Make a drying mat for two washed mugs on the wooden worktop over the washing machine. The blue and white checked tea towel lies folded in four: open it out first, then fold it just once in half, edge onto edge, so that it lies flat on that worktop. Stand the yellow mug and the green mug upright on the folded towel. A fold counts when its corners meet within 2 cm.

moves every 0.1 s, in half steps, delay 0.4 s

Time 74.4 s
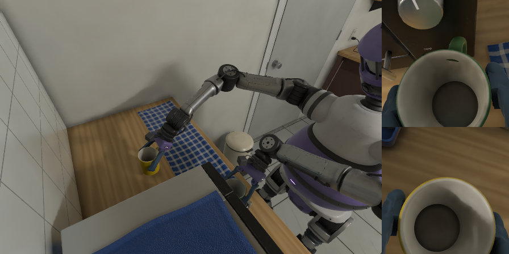C543 R462666374441574467451500587088e546613450 L540663337439567457442500582088e620602298

R532498589500508498500 L451504576502560500500
R532496591500508498500 L451502576502562500500
R532498591500510500500 L454504575500560502500
R532498591500510500500 L459512566500552502500
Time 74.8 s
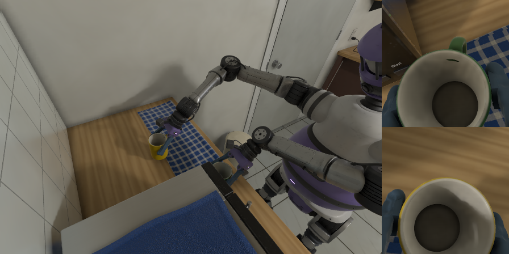C543 R469665395439574472458500591088e551612470 L530663355429567477470501595088e616604306

R530498589502510500500 L466522553502540502500
R528506578502508500500 L477530534502524502500
R523518565500506500500 L490532519500512500500
R514528543 L497524508
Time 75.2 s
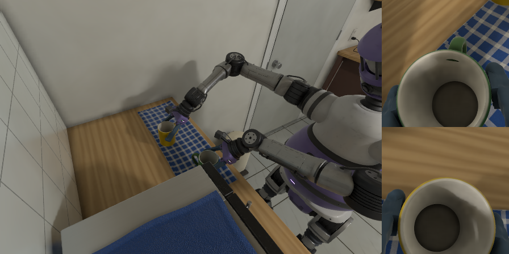C543 R476665415437574476464500593088e560615488 L520665372427567510514501599088e614610309

R510532524500502498500 L500514502
R504524511
R502514502500500500512 L500502500500500500512
hold
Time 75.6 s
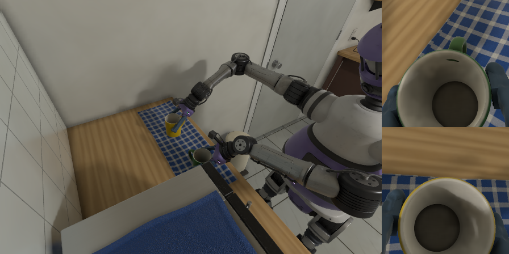C543 R482668431436574479469500595088e570620501 L515671379429567522530500595088e612618313

L502500500
R500498500
hold
hold
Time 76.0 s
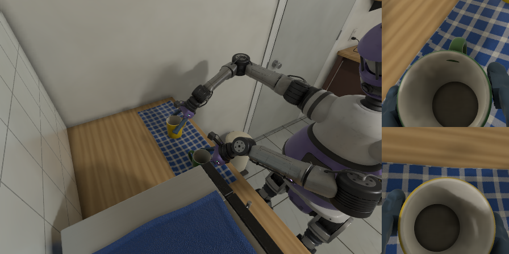C543 R482673433436574480470500595088e572622503 L515673379429567522530500595099e612619314

hold
hold
hold
R500502498
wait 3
R511488504 L511490496e504482491
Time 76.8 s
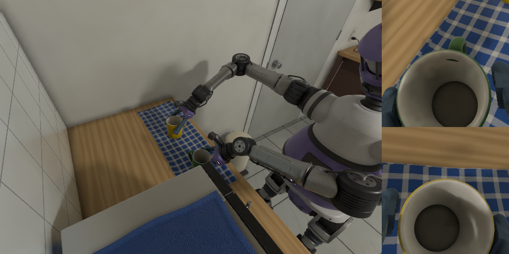C543 R482673433436574480470500595100e572622503 L515673379429567522530500595100e612619314

R523474508 L524476492
R538456513 L541460487
R548442517 L556448484
R552436526 L566442482
R553436534 L574440485
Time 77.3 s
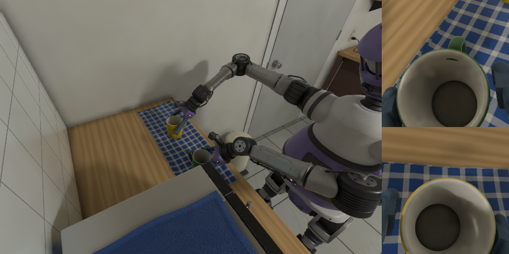C543 R483672433436574480470500595100e572622503 L516672379429567522530500595100e612618313

R553440544 L579442490
R548444549e547532523 L578444494
R535456541 L562456497
R524472527 L541472499
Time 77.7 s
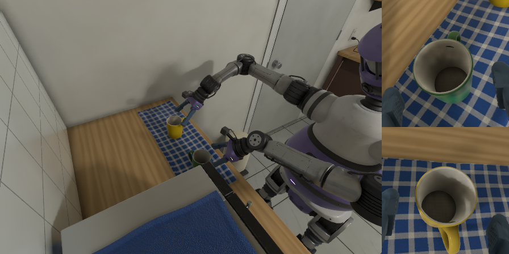C543 R493660437436574480470500595100e580625509 L528661375429567522530500595100e617608303

R510490514 L520488500
R501496504 Le504490499
hold
hold
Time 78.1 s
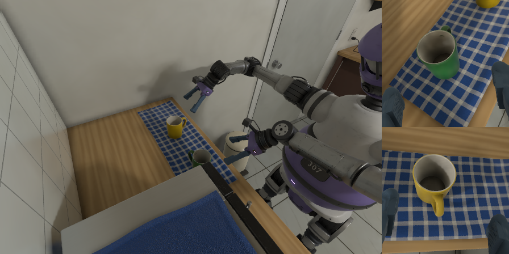C543 R504648447436574479470500595100e590631515 L544649374429567522530500595100e623598294

hold
hold
hold
hold
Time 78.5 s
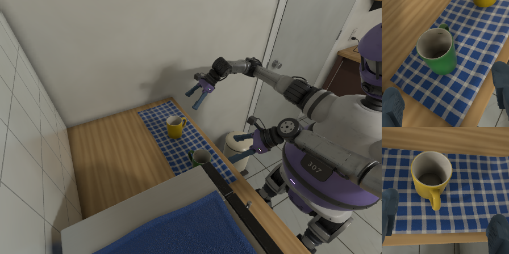C543 R505646448436574479470500595100e591632516 L546648374429567522530500595100e625596293

hold
hold
hold
hold
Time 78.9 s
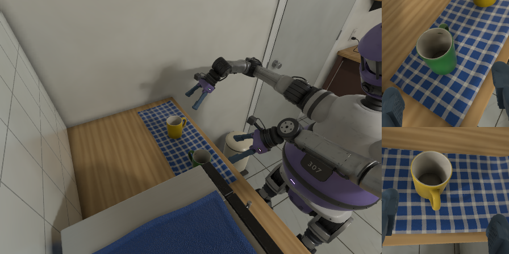C543 R505646448436574480470500595100e591632516 L546648374429567522530500595100e625596293

hold
hold
hold
hold
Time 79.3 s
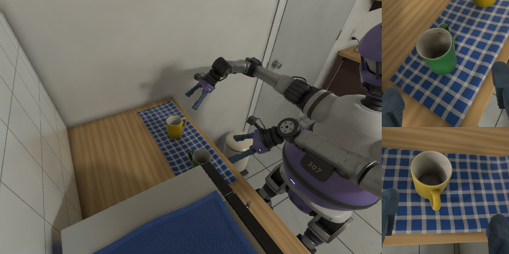C543 R505647448436574480470500595100e591632516 L546648374429567522530500595100e625596293

done
